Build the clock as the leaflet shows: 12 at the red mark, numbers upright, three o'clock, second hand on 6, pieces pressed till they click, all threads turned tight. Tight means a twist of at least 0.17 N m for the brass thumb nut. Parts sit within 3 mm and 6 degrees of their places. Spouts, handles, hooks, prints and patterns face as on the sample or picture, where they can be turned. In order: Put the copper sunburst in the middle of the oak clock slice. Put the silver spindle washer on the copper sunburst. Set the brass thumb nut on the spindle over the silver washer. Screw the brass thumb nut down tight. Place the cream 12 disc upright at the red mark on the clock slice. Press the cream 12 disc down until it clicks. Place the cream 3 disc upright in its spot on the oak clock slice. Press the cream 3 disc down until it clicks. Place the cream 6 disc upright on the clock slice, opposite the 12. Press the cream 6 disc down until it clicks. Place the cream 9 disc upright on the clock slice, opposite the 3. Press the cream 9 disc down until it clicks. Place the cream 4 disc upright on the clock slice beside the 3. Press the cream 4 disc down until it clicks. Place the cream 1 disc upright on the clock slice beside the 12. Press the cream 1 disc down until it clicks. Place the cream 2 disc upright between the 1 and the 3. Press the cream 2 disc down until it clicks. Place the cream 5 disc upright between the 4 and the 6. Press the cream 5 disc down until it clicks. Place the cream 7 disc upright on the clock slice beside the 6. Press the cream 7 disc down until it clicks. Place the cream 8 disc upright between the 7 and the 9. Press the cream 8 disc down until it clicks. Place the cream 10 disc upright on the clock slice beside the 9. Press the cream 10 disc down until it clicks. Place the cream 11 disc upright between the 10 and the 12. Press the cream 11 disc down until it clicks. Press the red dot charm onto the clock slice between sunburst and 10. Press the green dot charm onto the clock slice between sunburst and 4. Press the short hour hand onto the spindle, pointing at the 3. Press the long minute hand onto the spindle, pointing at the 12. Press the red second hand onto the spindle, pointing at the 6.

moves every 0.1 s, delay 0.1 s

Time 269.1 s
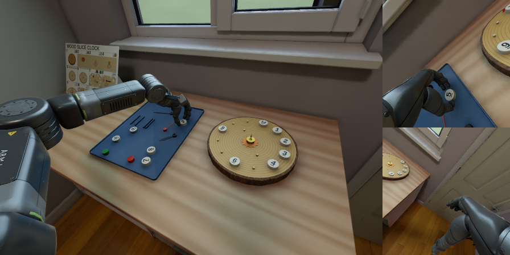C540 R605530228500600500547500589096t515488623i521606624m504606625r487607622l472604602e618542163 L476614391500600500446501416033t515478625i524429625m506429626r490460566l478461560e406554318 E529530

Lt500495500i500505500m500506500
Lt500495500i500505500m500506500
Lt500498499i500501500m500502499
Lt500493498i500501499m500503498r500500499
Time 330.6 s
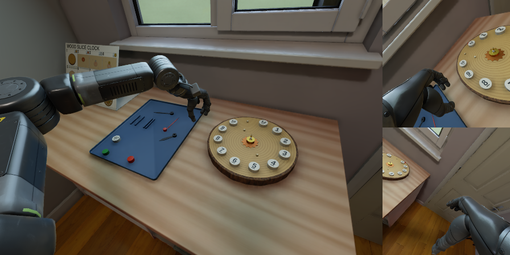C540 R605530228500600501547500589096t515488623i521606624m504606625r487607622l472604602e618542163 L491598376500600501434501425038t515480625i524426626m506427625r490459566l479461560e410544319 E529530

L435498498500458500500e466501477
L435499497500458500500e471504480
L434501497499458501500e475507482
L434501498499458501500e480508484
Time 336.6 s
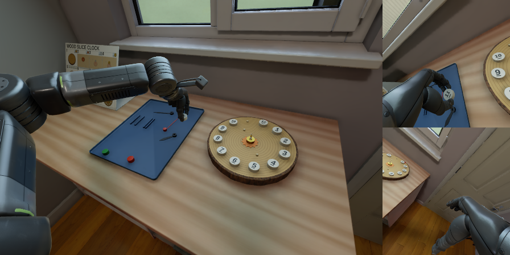C540 R605530228500600500547500589096t515488623i521606624m504606625r487607622l472604602e618542163 L487596376499600500473499404024t515473624i524435625m506433625r490457556l478459551e409540318 E529530

L566500503500534499500e542499517
L565501503501534499500e545502516
L565502503501534499500e549507515
L563505502500533499500
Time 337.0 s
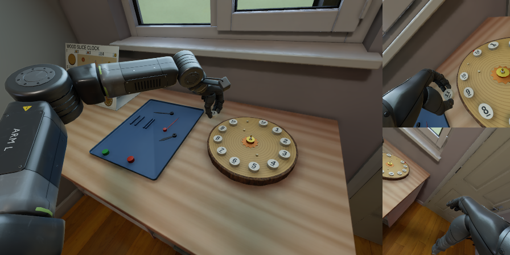C540 R605530228500600501547499589096t515488623i521606624m504606625r487607622l472604602e618542163 L511597377499600500435499424024t515473624i524435625m506433625r490457556l478459551e422541323 E529530

L560507503500531499500
L555508503500529499500
L542511502500522499500
L526515500500514499500
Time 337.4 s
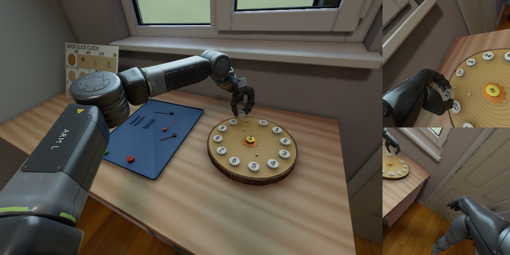C540 R605530228500600500547500589096t515488623i521606624m504606625r487607622l472604602e618542163 L536601379499600500408499460024t515473624i524435625m506433625r490457556l478459551e449550328 E529530

L511514500501507499500
L502509500
L499503500
hold
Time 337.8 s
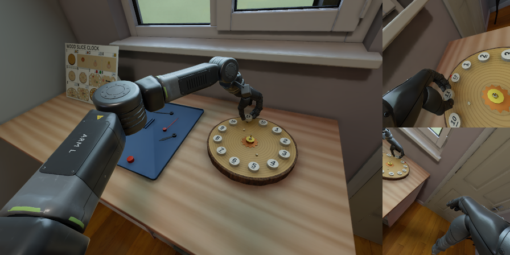C540 R605530228500600501547499589096t515488623i521606624m504606625r487607622l472604602e618542163 L540605379500600500406500466024t515473624i524435625m506433625r490457556l478459551e453554328 E529530

L499500500
hold
hold
hold
hold
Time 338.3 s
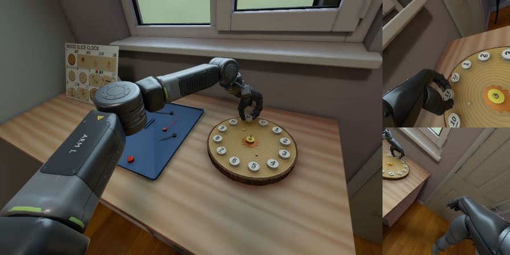C540 R605530228500600501547500589096t515488623i521606624m504606625r487607622l472604602e618542163 L540606379500600500406500466024t515473624i524435625m506433625r490457556l478459551e453554328 E529530

L498498499
L497498499
hold
L498499500
hold
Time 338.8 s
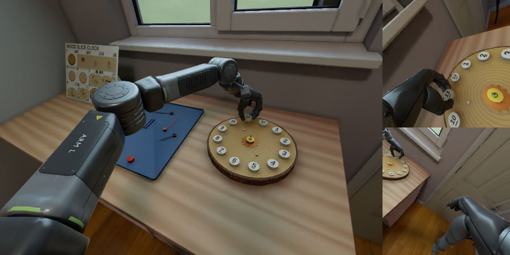C540 R605530228500600501547500589096t515488623i521606624m504606625r487607622l472604602e618542163 L539605379500600501406500466024t515473624i524435625m506433625r490457556l478459551e452554328 E529530

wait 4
L499500499500498500500
L499502499499496500500
L499504499
L499505499
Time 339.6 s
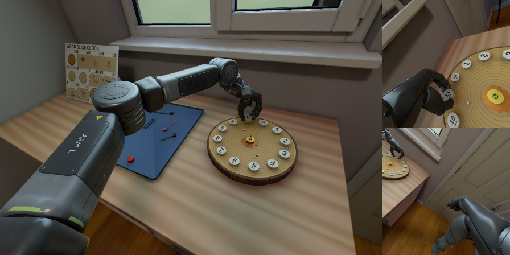C540 R605530228500600501547500589096t515488623i521606624m504606625r487607622l472604602e618542163 L539606379500600500407500463024t515473624i524435625m506433625r490457556l478459551e452554328 E529530

L499505499
L498503499
hold
hold
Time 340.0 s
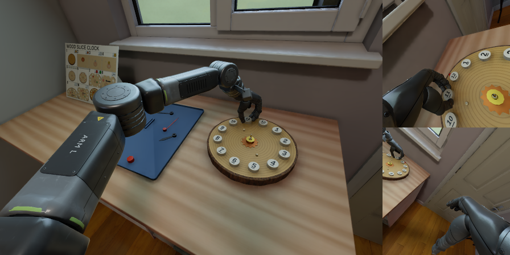C540 R605530228500600501547500589096t515488623i521606624m504606625r487607622l472604602e618542163 L539608378500600500407500463024t515473624i524435625m506433625r490457556l478459551e452555328 E529530

L499498500t501491498i499506498m500504498
Lt500497500i500502500m500502500
L499497499t500501500i500499500m500499500
L499497499t500501500i500498500
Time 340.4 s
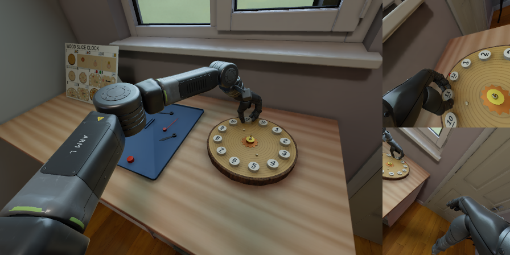C540 R605530228500600501547500589096t515488623i521606624m504606625r487607622l472604602e618542163 L539608379500600500407500463024t515473624i524435625m506433625r490457556l478459551e452555328 E529530

L498495500t500502500i500498500m500498500
L498494500t500502500i500498500m500498500e500493499
L499491500t500503500i500497500m500497500e501493499
L499491500t500497500i499504500m500502500r500503510l501502509
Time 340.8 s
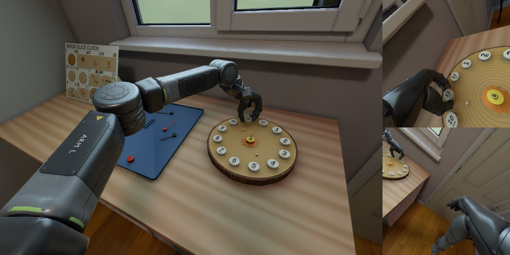C540 R605530228500600501547500589096t515488623i521606624m504606625r487607622l472604602e618542163 L539607379500600500407500463029t515475624i525432626m506431625r490457556l478459551e452554328 E529530

L499493500t500492500i499506500m500509500
L499496500t500489500m500511500
L499497500t500496500i500506500m500505500
L499497500t500497500m500503500r500500501
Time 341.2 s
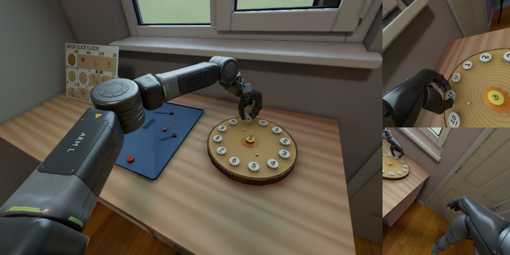C540 R605530228500600501547500589096t515488623i521606624m504606625r487607622l472604602e618542163 L539604379500600500407500463015t515468624i524437626m506439625r490460565l479461559e453552328 E529530

Lt500499499i500502499
L499499499t501493498i499503499m500504499r500500498l500500498
L499501499t500501500i500501500m501500500r500500501l500501500
Lt500497499i500503499m500501499r500500499
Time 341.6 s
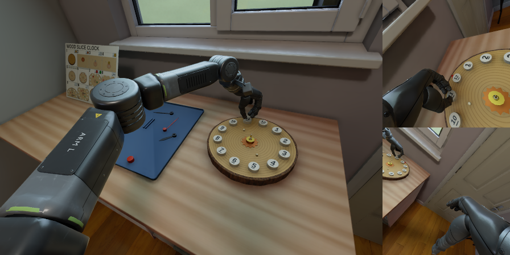C540 R605530228500600501547500589096t515488623i521606624m504606625r487607622l472604602e618542163 L540604379500600500407500463008t515464623i523441625m506441625r490460565l479461559e453552328 E529530

L498502500t500494499i500504499m500503499r500500498l500500498
L498502500t501490497i499505498m499505498l501500497
L499504500i499504499r500500497l501499497
L499505499t500506502i501496501m500497501r500500502l500500502
